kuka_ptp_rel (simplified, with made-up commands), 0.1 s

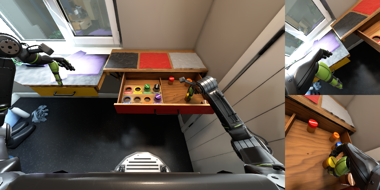R joints 28 40 -21 110 20 -94 51, 510 -315 50, 1 1 -100, 89 -45 1, 33, tips 15 21 124, 24 67 125, 7 71 125, -10 40 61, -21 40 55. L joints 47 57 -10 108 60 -101 21, 480 383 239, 0 0 -100, -100 0 0, 96, tips 15 12 123, 21 -106 124, 4 -106 125, -13 -107 122, -28 -104 102. Torso joints 240. Base. Head 0 50. Camera 98 1 543, 64 0 -77, 0 -100 0

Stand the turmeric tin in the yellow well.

R: PTP_REL {A1 0.43, A2 0.04, A3 0.11, A4 0.12, A5 0.27, A6 -0.49, A7 -0.15}
R: GRIP(17.8)
